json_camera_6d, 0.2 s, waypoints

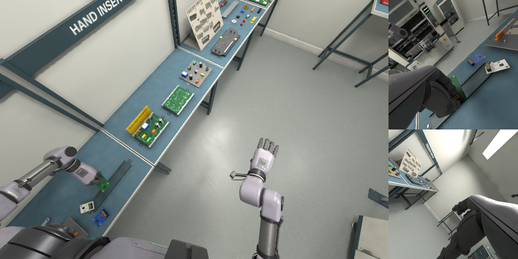R 302 104 653, 43 -10 90, 28 -93 -23, 96, tips 15 -12 123, 26 105 124, 5 106 125, -16 106 122, -40 102 103. L -544 270 777, -1 36 93, -73 -64 24, 7, tips 15 -35 124, 21 -58 125, 5 -58 125, -12 -43 55, -28 -40 51. Base. Camera 913, 0 -36 -93
{"right": {"position": [0.302, 0.104, 0.653], "rotation": [-0.858, -0.354, 0.372, 0.283, -0.930, -0.234], "gripper": 0.096, "thumb": [0.015, -0.012, 0.123], "index": [0.026, 0.105, 0.124], "middle": [0.005, 0.106, 0.125], "ring": [-0.016, 0.106, 0.122], "little": [-0.040, 0.102, 0.103]}, "left": {"position": [-0.544, 0.270, 0.777], "rotation": [-0.680, 0.680, -0.274, -0.733, -0.637, 0.238], "gripper": 0.007, "thumb": [0.015, -0.035, 0.124], "index": [0.021, -0.058, 0.125], "middle": [0.005, -0.058, 0.125], "ring": [-0.012, -0.043, 0.055], "little": [-0.028, -0.040, 0.051]}, "base": [0.000, 0.000, 0.000]}

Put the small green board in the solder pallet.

{"right": {"position": [0.302, 0.104, 0.654], "rotation": [-0.858, -0.354, 0.372, 0.283, -0.930, -0.234], "gripper": 0.096, "thumb": [0.015, -0.012, 0.123], "index": [0.026, 0.105, 0.124], "middle": [0.005, 0.106, 0.125], "ring": [-0.016, 0.106, 0.122], "little": [-0.040, 0.102, 0.103]}, "left": {"position": [-0.544, 0.270, 0.777], "rotation": [-0.680, 0.680, -0.276, -0.733, -0.637, 0.238], "gripper": 0.000, "thumb": [0.019, -0.062, 0.112], "index": [0.020, -0.043, 0.119], "middle": [0.005, -0.045, 0.119], "ring": [-0.012, -0.043, 0.056], "little": [-0.027, -0.040, 0.051]}, "base": [-0.008, 0.003, 0.003]}
